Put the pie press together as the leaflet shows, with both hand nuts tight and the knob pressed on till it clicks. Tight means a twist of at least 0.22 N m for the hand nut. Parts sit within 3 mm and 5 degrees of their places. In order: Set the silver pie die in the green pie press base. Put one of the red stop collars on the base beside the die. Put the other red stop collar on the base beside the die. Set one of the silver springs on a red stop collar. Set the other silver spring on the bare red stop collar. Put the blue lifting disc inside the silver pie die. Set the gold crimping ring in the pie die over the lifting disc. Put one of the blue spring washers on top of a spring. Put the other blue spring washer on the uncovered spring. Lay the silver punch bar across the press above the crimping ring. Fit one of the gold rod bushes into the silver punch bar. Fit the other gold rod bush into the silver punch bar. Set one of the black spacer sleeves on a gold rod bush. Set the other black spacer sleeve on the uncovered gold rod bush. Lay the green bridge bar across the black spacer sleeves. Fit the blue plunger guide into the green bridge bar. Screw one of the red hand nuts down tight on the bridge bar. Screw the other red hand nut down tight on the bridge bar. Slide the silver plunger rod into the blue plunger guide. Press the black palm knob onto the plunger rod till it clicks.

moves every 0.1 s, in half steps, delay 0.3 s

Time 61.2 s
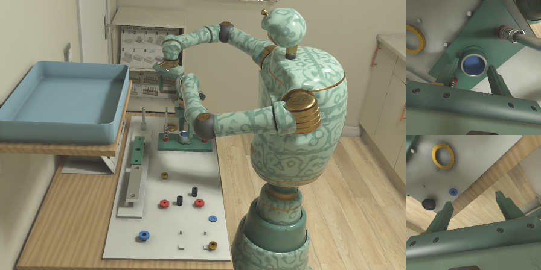C529 R477703705501600500412500548084e537642746 L498722647502600500553499415058e515673577

R504512480 L502476492500498500500
R506522460 L508474466498486502500
R509534442 L515482436496472502494
R509544424 L519494406494460500500
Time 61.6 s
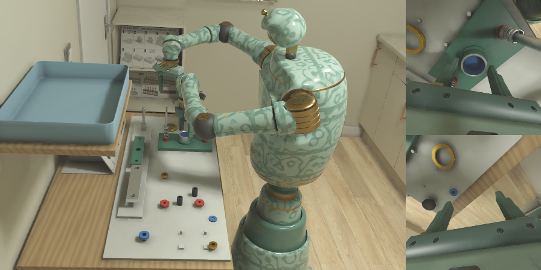C529 R478703705501600500412500548084e537642745 L498721647501600500553499415058e515672577

R511548418 L523500390494452500500
R511544424 L525504384494448498500e501484396
R511538432 L527504382492448498500e509484396
R506526452 L527506384492448498500e515480400
